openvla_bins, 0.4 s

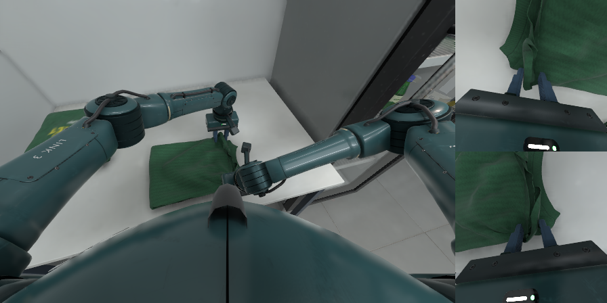R 23 97 574, -18 19 96, 97 -15 21, 33. L -29 -54 689, -9 57 82, -97 15 -21, 30. Base. Head 0 52. Camera 1351, 0 -62 -79

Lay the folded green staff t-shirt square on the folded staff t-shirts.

128 127 127 128 131 126 127 128 128 127 130 131 126 127 128 128 128 128 128
